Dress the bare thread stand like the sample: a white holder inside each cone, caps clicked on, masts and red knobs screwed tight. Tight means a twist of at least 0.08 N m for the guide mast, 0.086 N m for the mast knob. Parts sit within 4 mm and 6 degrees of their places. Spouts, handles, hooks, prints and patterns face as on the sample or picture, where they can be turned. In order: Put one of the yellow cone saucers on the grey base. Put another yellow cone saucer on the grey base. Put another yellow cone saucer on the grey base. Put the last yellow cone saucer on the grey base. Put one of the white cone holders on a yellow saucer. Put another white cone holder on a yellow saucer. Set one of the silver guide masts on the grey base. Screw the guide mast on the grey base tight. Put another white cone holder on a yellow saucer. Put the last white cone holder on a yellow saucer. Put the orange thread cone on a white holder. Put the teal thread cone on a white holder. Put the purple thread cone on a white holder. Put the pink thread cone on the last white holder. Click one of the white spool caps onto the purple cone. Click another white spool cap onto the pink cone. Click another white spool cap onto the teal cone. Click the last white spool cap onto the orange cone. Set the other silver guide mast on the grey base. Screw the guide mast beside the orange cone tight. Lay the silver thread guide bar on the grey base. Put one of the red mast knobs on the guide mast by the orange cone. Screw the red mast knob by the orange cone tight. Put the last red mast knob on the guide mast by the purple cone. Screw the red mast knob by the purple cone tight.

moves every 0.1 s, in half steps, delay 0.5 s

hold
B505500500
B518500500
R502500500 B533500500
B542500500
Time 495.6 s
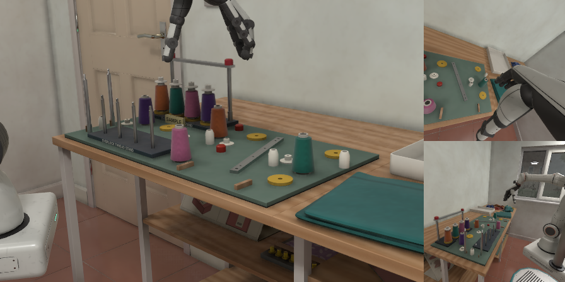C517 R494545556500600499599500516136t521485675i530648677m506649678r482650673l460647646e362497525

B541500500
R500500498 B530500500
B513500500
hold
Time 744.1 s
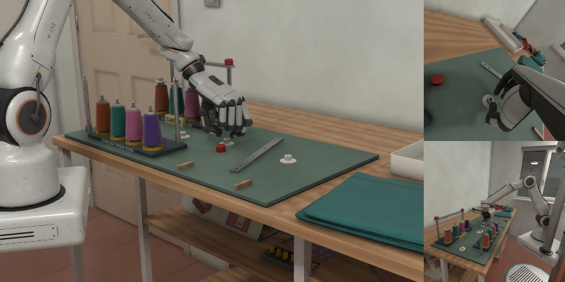C517 R505616630499600499589500454011t524544654i525590656m509561605r486557594l470555585e422494570

hold
hold
hold
R498496498
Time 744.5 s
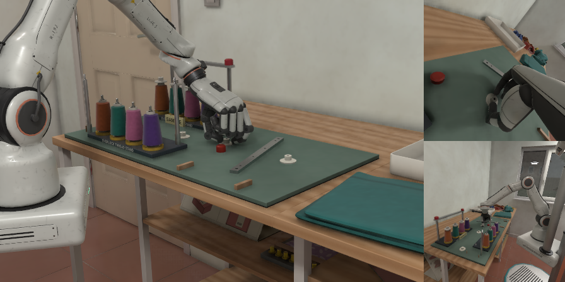C517 R505619630500600499589500454011t524544654i525590656m509561605r486557594l470555585e424496572

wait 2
R498498500
hold
Rt500503500i500497500
R498500498t500505500i500495500
Ri500495500
Rt500499500i500495500
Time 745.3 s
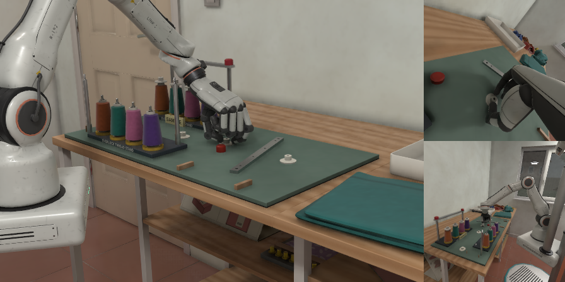C517 R505619630500600499589500454011t524544654i525590656m509561605r486557594l470555585e424496572

Rt500497500i500495500
Ri500495500
Ri500495500
Ri500495500
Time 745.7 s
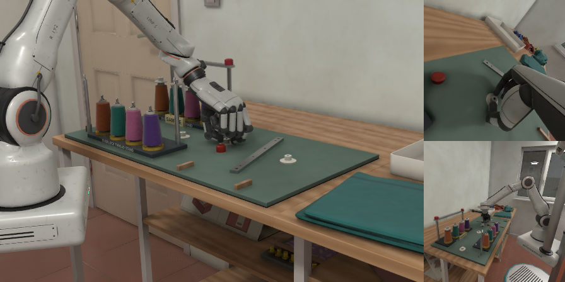C517 R505619631500600499589500454007t524546654i525588657m509561605r486557594l470555585e424496572

Ri500495500
Rt500502500i501500500
Rt501507498i501497498m500501499r500500498l500500499
R498498498t501511496i501493496m500500496r500500496l501500496
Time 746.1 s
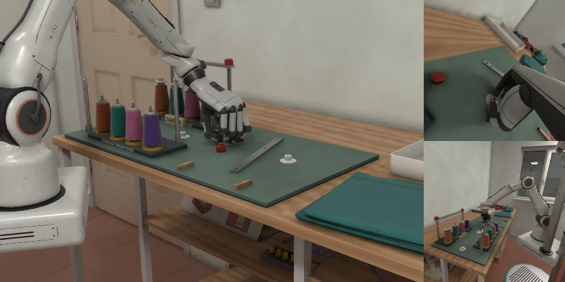C517 R505619630500600499589500454006t524545655i525583657m509561605r486557594l470555585e424496572

R500488498t501512495i501491495m500500495r500500496l501501496
R500474498t501510496m500500495r500500496l501501496
R499456494t502510496i502490495m500500495r500500496l501501496
R495440487t502510497m500500496r500500496
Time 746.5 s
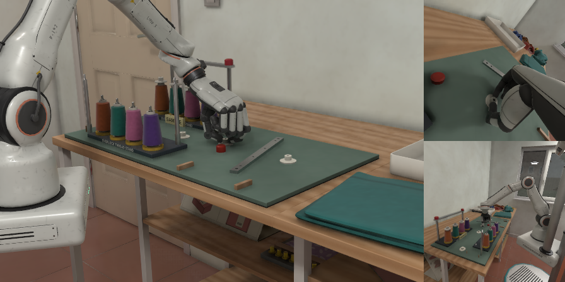C517 R505619630500600499589500454005t524544655i526580657m509561605r486557594l470555584e424496572

R487428471m500500496r500501496l500501497
R478422454m500500496r499501496l500501497
R473418443m500500496r499501496l500501497
R472420441500498500500m500500496r499501497l500501497
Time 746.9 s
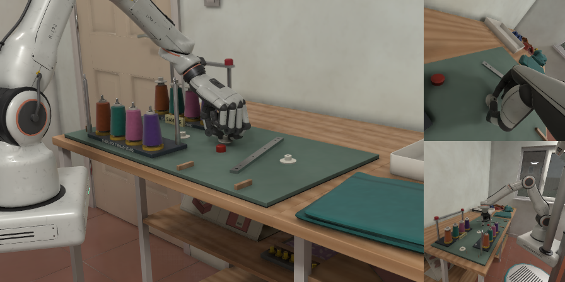C517 R505616630500600499589500454002t524547654i526579656m509562599r486557588l470556580e423495571

R467422443
R461426442m500502498r500502498l500501498
R445442446
R426462453498498502500
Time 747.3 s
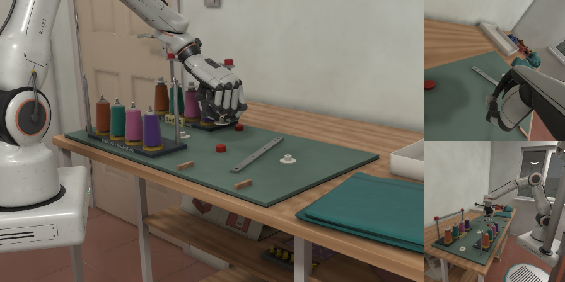C517 R502600623500600500589500454002t524547654i526579656m509562594r486558583l470558575e417489562

R409480467m500501499r499502499
R401492484498498502500
R403498509498498502500
R407500527498498502500
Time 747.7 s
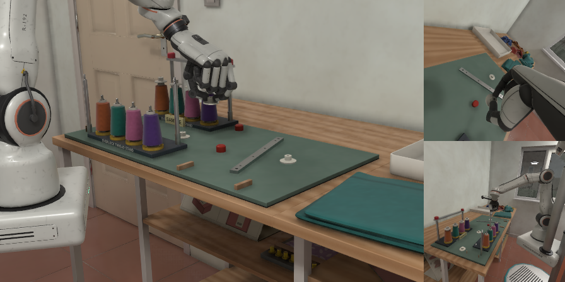C517 R494584611501600501589500455002t524547654i526579656m509563590r486559580l469559572e406483546

R412500540498498504500
R422502543500498504500
R449514529500498504500
R477524514
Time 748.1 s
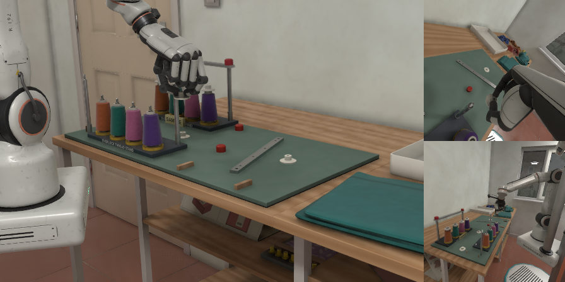C517 R475580606501600500590499456003t524547654i526579656m509565589r485561579l469559572e395481532

R491520505
hold
R498500498
R500500498
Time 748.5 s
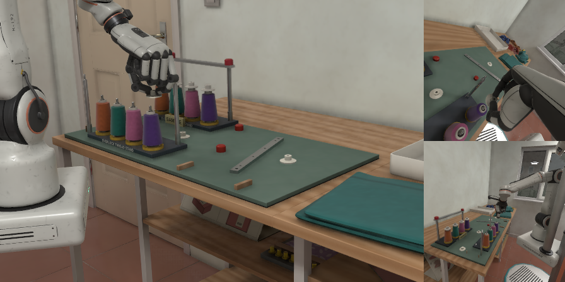C517 R457580614502600499591498458003t524547654i526579656m509565589r485561579l469559572e395481531

hold
hold
hold
R500506500496500498500
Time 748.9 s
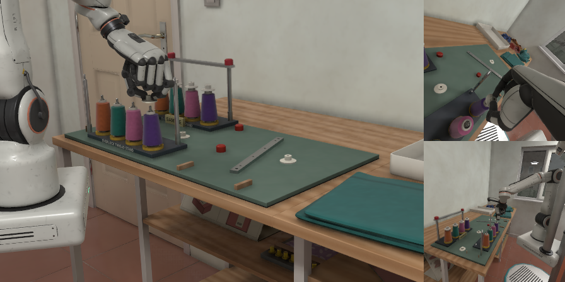C517 R455583615501600499591499458003t524547654i526579656m509565589r485561579l469559572e396481533

R502512500491500493500
R500514500
R500510500496500498500
R500510496
R500510498
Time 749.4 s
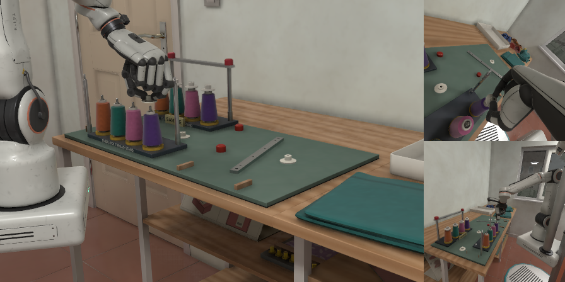C517 R455584616500600499591499458003t524547654i526579656m509565589r485561579l469559572e396481533

R500510498
R500510498
hold
hold
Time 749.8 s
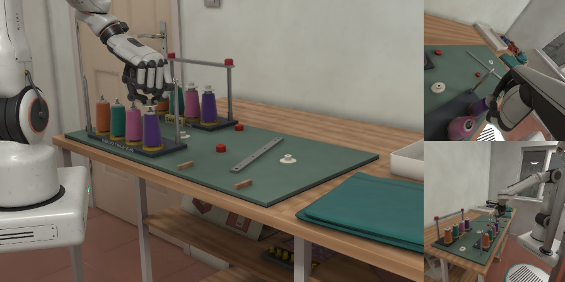C517 R456587616504600494591494458003t524547654i526579656m509565589r485561579l469559572e397481538

R500500498
hold
hold
hold
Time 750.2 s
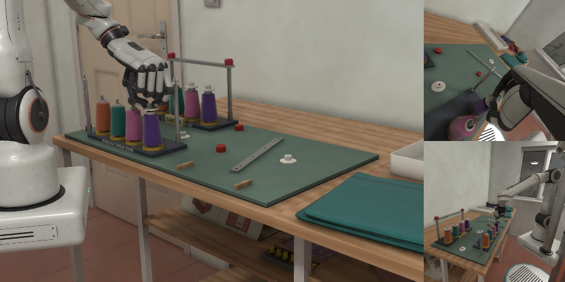C517 R456589616504600494591494458003t524548654i526579656m509565589r485561579l469559572e397481539

R500510498t502513494i503487493
R500522498t502514494i503486493
R500530498
R500536500
hold
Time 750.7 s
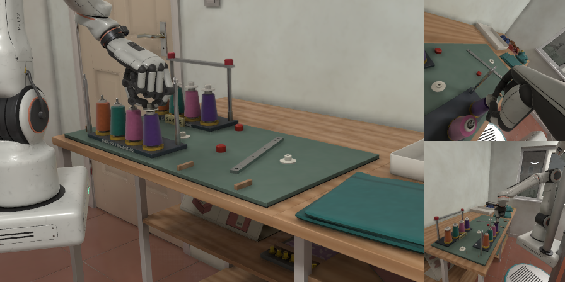C517 R456589616504600494591494458003t524548654i526579656m509565589r485561579l469559572e397481539

hold
R498534498
hold
hold
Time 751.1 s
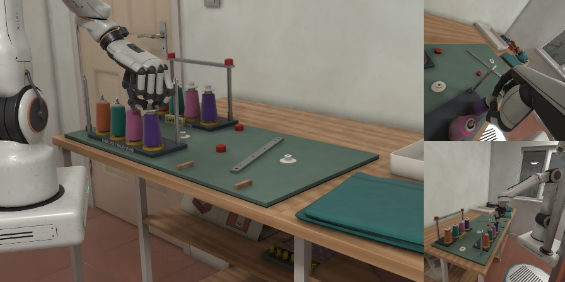C517 R456590616504600495590494458003t524547652i528579654m509565589r485561579l469559572e397481539

R498524496
R498510496
R498500496
R498492496
R500490498
R500492498t502515494
Ri501486492
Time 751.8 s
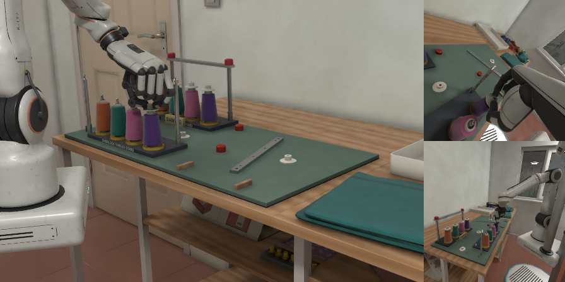C517 R456590616504600496591494458003t524548652i528580654m509565589r485561579l469559572e397481539

hold
Rt502514494
R500496498t501507497i500493496
R500498498t500500499i500500501
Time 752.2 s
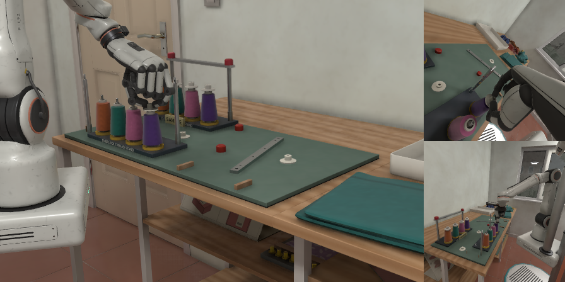C517 R456589616503600494591494458003t525548654i528579657m509565589r485561579l469559572e397481539

Rt500499500i500501500
Rt500499500i500502500
Rt500499500i500502499
R500498498t500497499i500503499
R500496498t500494499i499508499m500498507r500499502l500499502
Rt500496500i498507500m500499508r500497509l501497508
Rt500500501i497505500m500500508r501498506l500498506
Rt500503501m500500508r501496506l501497505
Rm500499507r500498505l501498504
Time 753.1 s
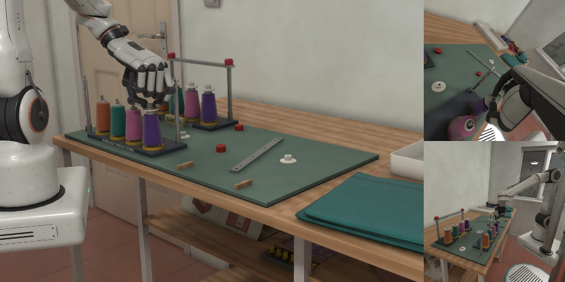C517 R456589616504600494591494458007t524545655i528582657m509565589r485561579l469559572e397481539

Rm499500503r500498504
R500500498m499500503r500500503l501500503
Rr500501502
R500502498r500501502l501501502
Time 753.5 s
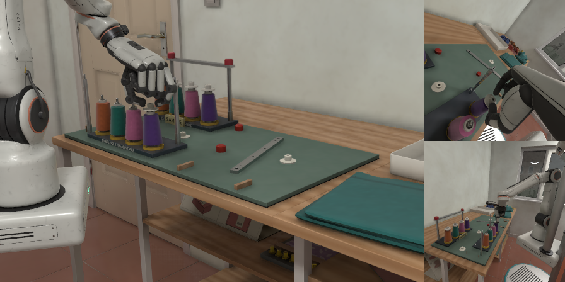C517 R456588616504600494591494458014t524541654i526589657m509563597r486558586l469556578e397481539

Rm500500501r500501502
hold
hold
R511482493m500500501
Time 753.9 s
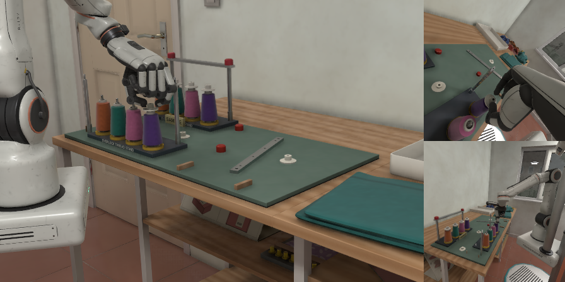C517 R456588616504600494591494458012t524544655i525590657m509563603r486556591l470554582e397481539

R525470488
R552484479502498500500
R579508472502496500500
R592522465502496500500t500501499
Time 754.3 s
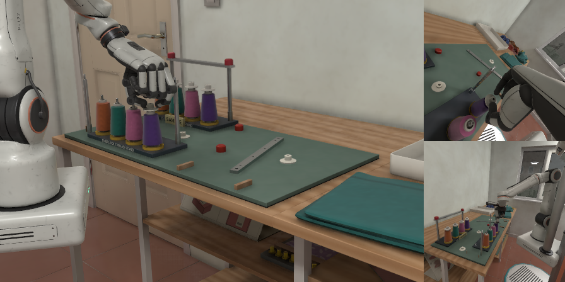C517 R456589616504600494591494458011t524544655i525591657m509562605r486557594l470555584e397481539

R594524463502496500500
R594524463
R594524463502496498500
R594524465
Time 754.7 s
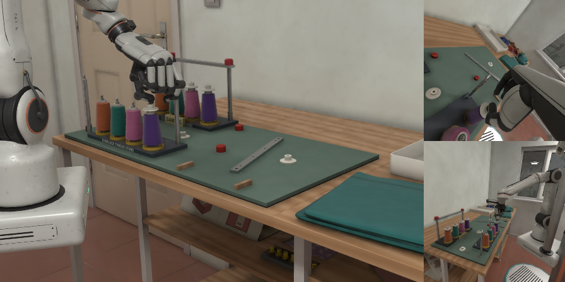C517 R464586613503600494591495459012t524543655i525591657m509562605r486557594l470555584e397481536

R594524463502496498500
R594524463
R594524463502498496500
R592526463502496496500
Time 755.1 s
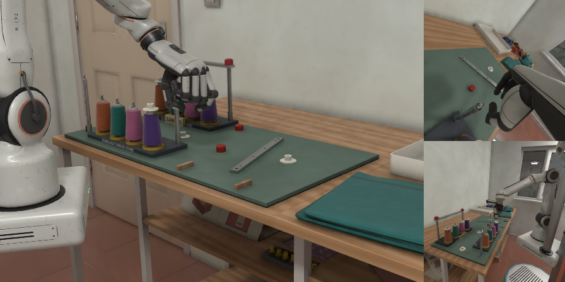C517 R484591605501600496592497462011t524544655i525591657m509562605r486557594l470555584e399481538

R594524463502496498500
R594524463502498498500
R594524465502498498500
R590524467502496496500
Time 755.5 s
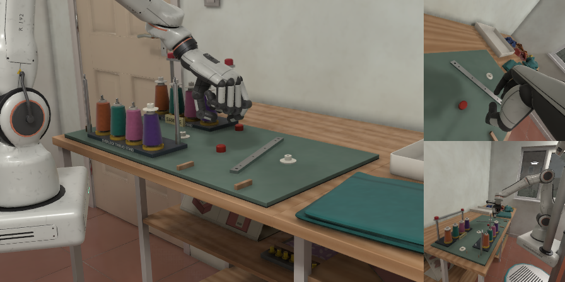C517 R504597598500600497593499464011t524544654i525591657m509562605r486557594l470555584e406482542

R581524470
R552528477500498496500
R523528488
R506518497
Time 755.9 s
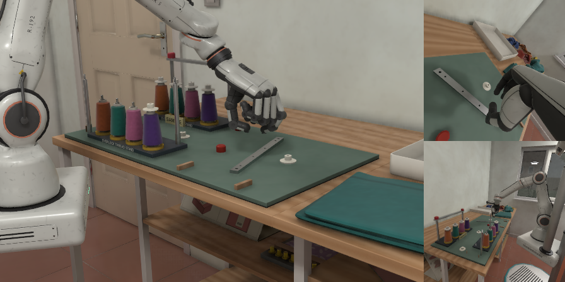C517 R524602590499600498594501467011t524544654i525591657m509562605r486557594l470555584e416485547

R500508498
hold
hold
hold
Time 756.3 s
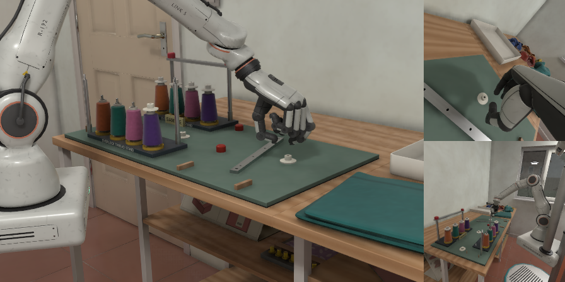C517 R539609585499600499595501469011t524544654i525591657m509562605r486557594l470555584e428489549

hold
hold
R498496500
hold
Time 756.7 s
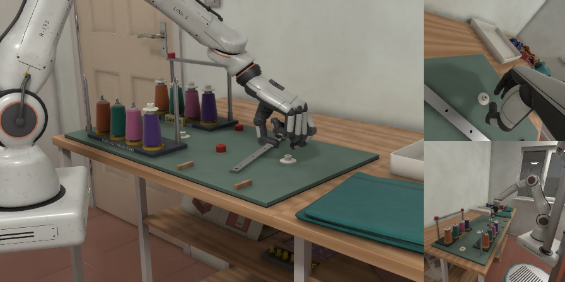C517 R539611585500600499595500469011t524544654i525591657m509562605r486557594l470555584e429490550

hold
R498498498
hold
R500500498
R506510505
R513524511502500502500
R513530513
R511530509
R504524504
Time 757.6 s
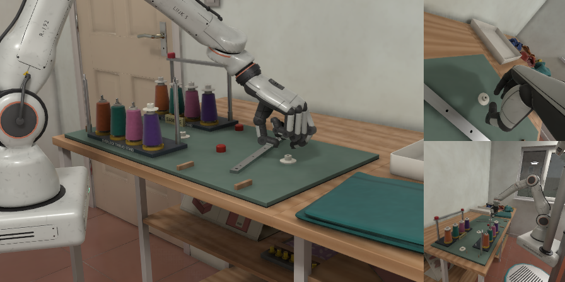C517 R539610585500600499595500469011t524544654i525591657m509562605r486557594l470555584e429490550

R500520500
R498510498
hold
hold
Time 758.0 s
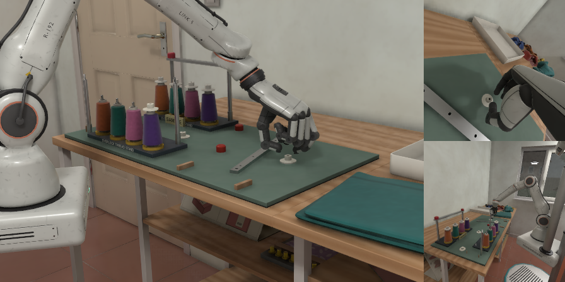C517 R541615587499600500595501469011t524544654i525591657m509562605r486557594l470555584e433492552

hold
R498500498t500504500i500495500
hold
Ri501495500
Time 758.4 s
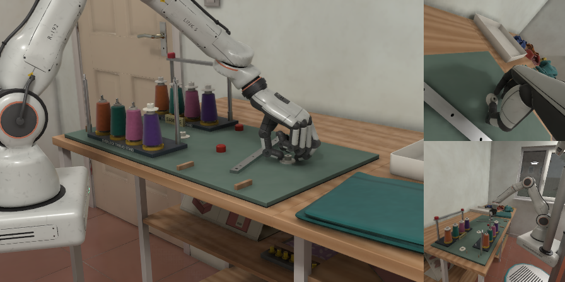C517 R542619588499600500595501469011t524544654i525590657m509562605r486557594l470555584e436494554

Rt500498500i501495500
Ri500495500
Ri500495500
Ri500495500
Ri500495500
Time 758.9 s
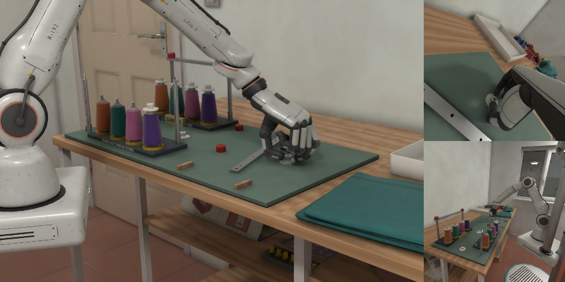C517 R542619588499600500595501469008t524546655i525588657m509562605r486557594l470555584e436494554

Ri500495500
Rt500504499i500499500
R498498498t501509497i501497498m500500497r500500497l500500498
R498488498t501512496i501493496m500499495r500500496l500500496
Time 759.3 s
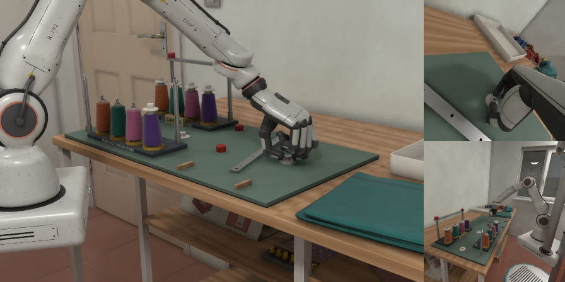C517 R542619588499600500595501469007t524544655i525583657m509562605r486557594l470555584e436494554

R496474498t501512496i501492495m500500495r500500496l501500496
R492454497i502490495m500500495r500500496l501501496
R482442498m500500496r500500496l501501496
R458434496m500500496r499500496
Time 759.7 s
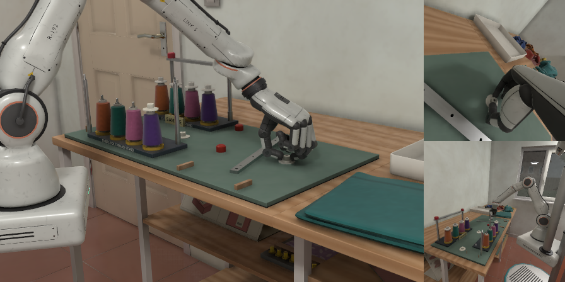C517 R542619588499600500595501469006t524543655i526579656m509562605r486557594l470555584e436494554

R435436492m500500496r499501496l500501497
R423434490500498500500m500500496r500501496l500501497
R421434490m500500496r500501496l500501497
R419434490m500501496r500501497l500501497
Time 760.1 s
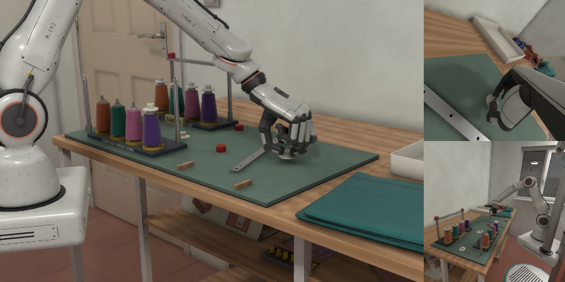C517 R542614588499600500595501469002t524547654i526579656m509562599r486557589l470556580e433492552

R418436492
R414444498m500502498r499502498l500501499
R409450505500498504500
R406462513
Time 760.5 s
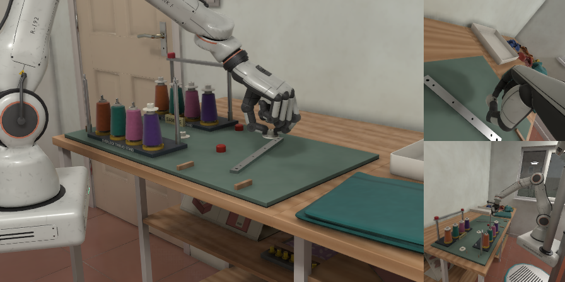C517 R530600587500600500595500469002t524547654i526579656m509562594r486558584l470557575e419485546

R404472521498498504500t502510496r500502499
R403486529
R404494535500498502500
R406498539
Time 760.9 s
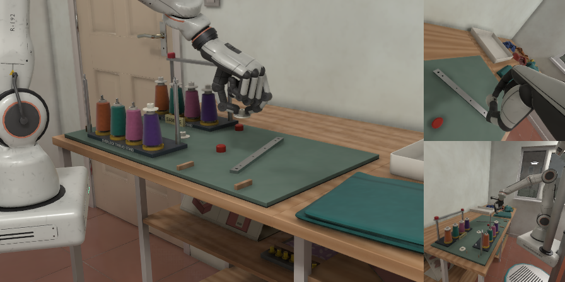C517 R512587586501600500595499470003t524547654i526579656m509563590r486559580l469559573e401481536

R407500543500496504500
R411500550
R414500554
R418500562
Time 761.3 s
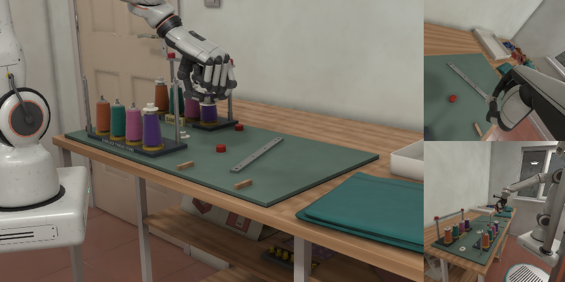C517 R491581590501600499596498471003t525547654i526579656m509564589r486561579l469559572e390481526

R425500569502498504500
R428498575
R432498576500498504500
R436498576500498504500
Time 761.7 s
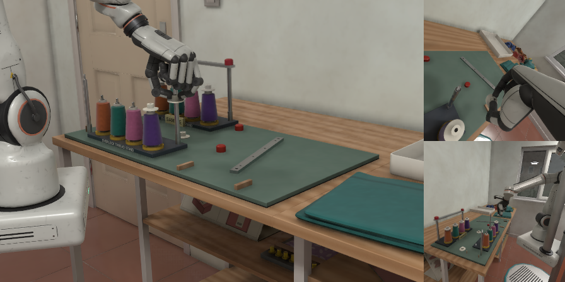C517 R472580600502600499596498472003t525547654i526579656m509564589r486561579l469559572e389482520

R443502571502496504500
R463514549
R484524523
R495518508
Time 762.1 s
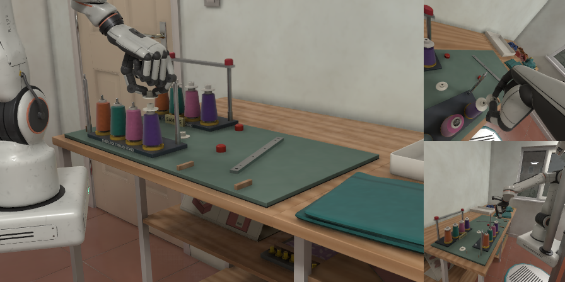C517 R455580615502600499596498473003t525547654i526579656m509564589r486561579l469559572e394481526

R498508502
hold
hold
hold
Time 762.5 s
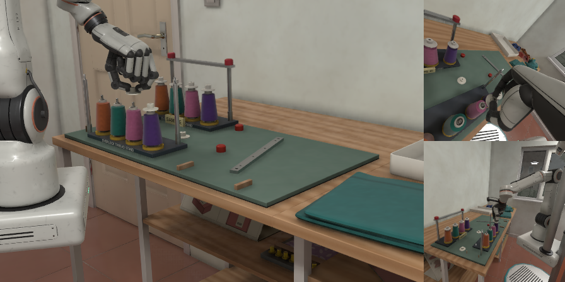C517 R443581629501600499597498474003t525547654i526579656m509564589r486561579l469559572e396481537

hold
hold
R502500496
hold
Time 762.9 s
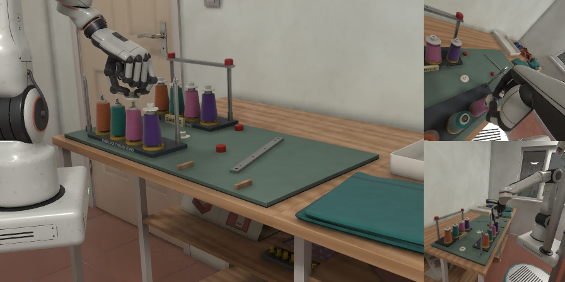C517 R443584630500600499597500475003t525547654i526579656m509564589r486561579l469559572e396481539

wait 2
R502506500500500498500
R502512500500500496500
R502512500
R500510500
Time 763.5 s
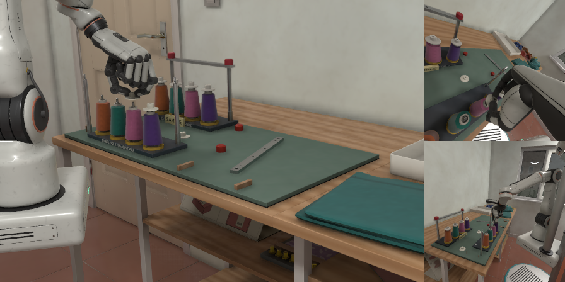C517 R443584630500600499597500475003t525547654i526579656m509564589r486561579l469559572e396481538

R500510498
R500510498
R500510498
R500514498
hold
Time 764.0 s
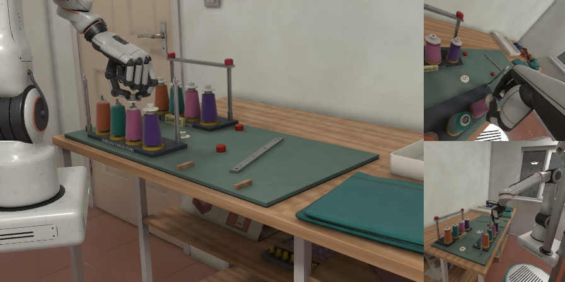C517 R443586630502600499597498475003t525547654i526579656m509564589r486561579l469559572e396481540

hold
R502500496
hold
R502502496t501512496i502488493
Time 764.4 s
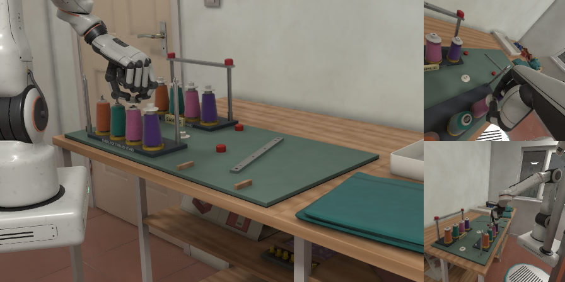C517 R443588630502600500597498475003t525547654i526579656m509564589r486561579l469559572e396481540

R502510498t501514495i502486492
R500520498
R500530496
R500536496t501515495i502487494
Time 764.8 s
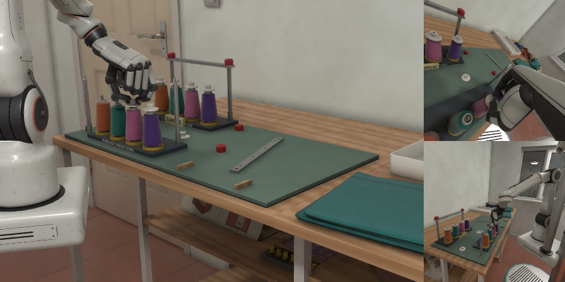C517 R443589630502600500597498475003t525547654i527579656m509564589r486561579l469559572e396481541

R500536498
hold
hold
R502520496
